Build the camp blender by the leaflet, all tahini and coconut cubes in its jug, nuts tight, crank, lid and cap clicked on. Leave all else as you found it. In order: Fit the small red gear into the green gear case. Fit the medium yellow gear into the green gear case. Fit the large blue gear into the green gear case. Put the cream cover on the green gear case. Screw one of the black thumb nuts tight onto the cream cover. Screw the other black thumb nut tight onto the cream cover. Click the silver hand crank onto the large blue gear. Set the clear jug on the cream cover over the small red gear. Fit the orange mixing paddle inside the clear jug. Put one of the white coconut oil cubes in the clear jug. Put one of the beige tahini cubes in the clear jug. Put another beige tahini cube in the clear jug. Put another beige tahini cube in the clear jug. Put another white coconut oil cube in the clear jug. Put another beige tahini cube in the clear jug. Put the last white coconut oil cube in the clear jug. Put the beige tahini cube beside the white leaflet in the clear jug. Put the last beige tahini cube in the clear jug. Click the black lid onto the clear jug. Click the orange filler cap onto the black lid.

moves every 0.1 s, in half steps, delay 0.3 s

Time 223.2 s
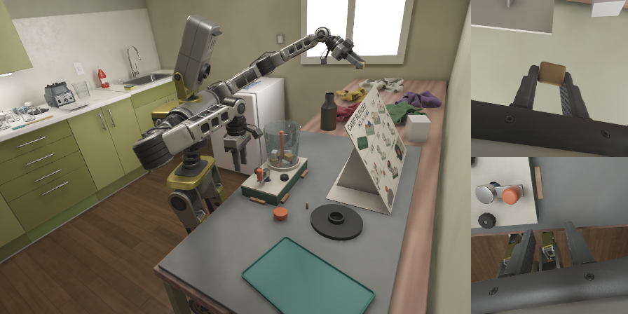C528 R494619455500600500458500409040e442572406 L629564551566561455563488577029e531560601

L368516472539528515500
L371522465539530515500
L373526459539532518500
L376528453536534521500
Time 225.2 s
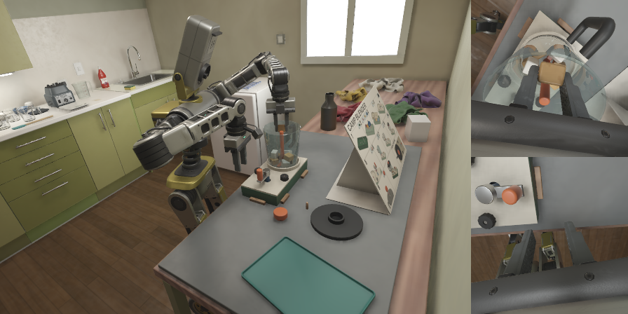C528 R494619455500600500458500409040e442572406 L538614508500600500598500483029e531555580

L501506502500500500510
hold
hold
hold
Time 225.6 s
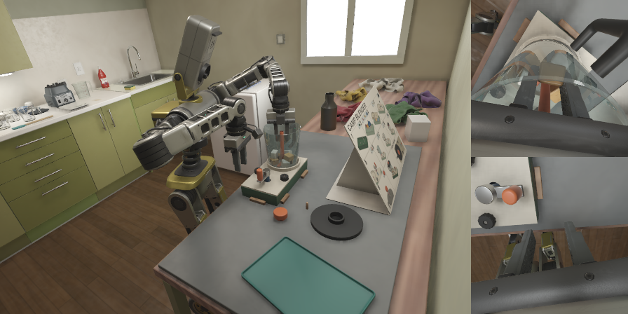C528 R494619455500600500458500409040e442572406 L538622508500600500598500483032e533559580

hold
hold
R505500481498502497509 L500484500
R513500455492504493500 L500464500
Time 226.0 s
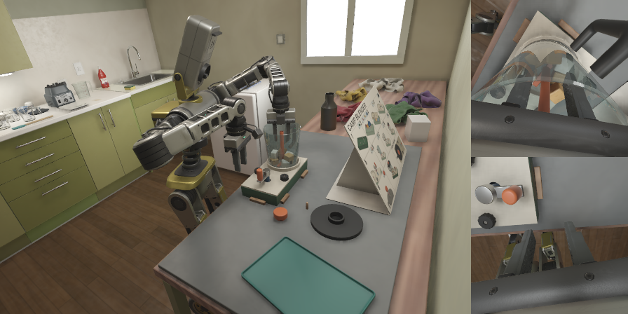C528 R494619455500600500458500409040e442572406 L538622508500600500598500483039e533559580

R522502423489508488500 L499436498
R531504396483512485500 L500414500
R535508378481512482500 L499408508500504500500
R536512369480512480500 L499414521500510500500e481464515
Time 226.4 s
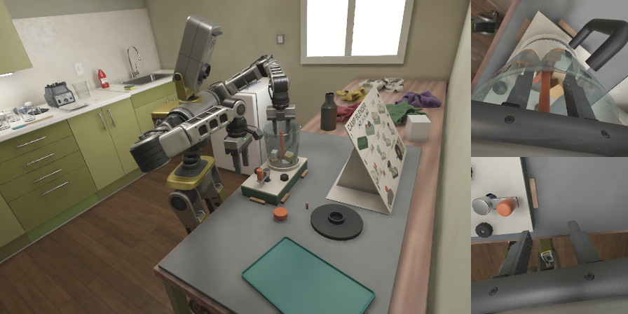C528 R497619446505600495455498411049e437575405 L538615508500600500598500483039e532557580

R538516368479514479500 L498440550500522500500
R538518368479514479500 L497470578501536502500
R537522371480514477500 L495506599501546502500
R537524371482514476500 L496532606500550500500
